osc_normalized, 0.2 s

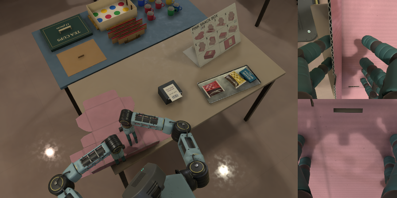R 521 -79 775, 0 0 -100, -100 1 0, 112, tips 19 -66 131, 19 66 131, -19 65 132, -19 -66 131. L 403 39 834, 7 1 -100, 100 0 7, 36, tips 19 27 132, 19 -26 131, -19 -26 131, -19 27 131. Base. Camera -121 79 2224, 47 -22 -85, -46 -89 -2

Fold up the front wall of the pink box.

[-0.001, 0.002, -0.005, 0.000, 0.000, 0.000, -1.00, -0.004, 0.001, 0.006, 0.000, 0.000, 0.000, 0.000, 0.000, 0.000, 0.000, 0.000, 0.000, -0.002, 0.003, 0.002, -0.008, 0.010, 0.011, 0.48, 0.000, -0.030, 0.000, 0.000, 0.000, 0.000, 0.000, 0.000, 0.000, 0.000, -0.017, 0.002, 0.000, 0.000, 0.000]
